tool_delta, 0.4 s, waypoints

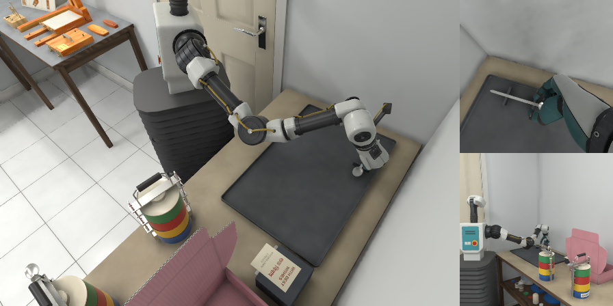R 402 783 595, 6 83 56, 67 38 -64, 15, tips 15 25 124, 15 65 126, 6 44 74, -10 40 66, -21 39 60. Base. Camera 1649, -7 77 63, 100 9 0

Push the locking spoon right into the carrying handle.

R498502506500502502492t500506500i500497500m500499500r500500499l500500500 B500500500
